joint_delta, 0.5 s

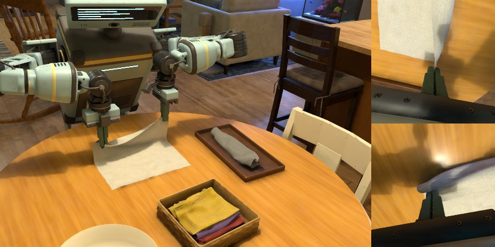R joints 139 41 -101 126 97 -82 -96, 415 -145 79, 3 0 -100, 0 100 0, 2. L joints 141 32 -97 125 102 -84 1, 395 96 109, 2 0 -100, -100 0 -2, 2. Torso joints 294. Base. Camera 1450 -469 717, -75 47 -47, 51 86 5

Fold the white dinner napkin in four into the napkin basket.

R480485495397509496399501 L459471496354532475394501 T501 B500500500
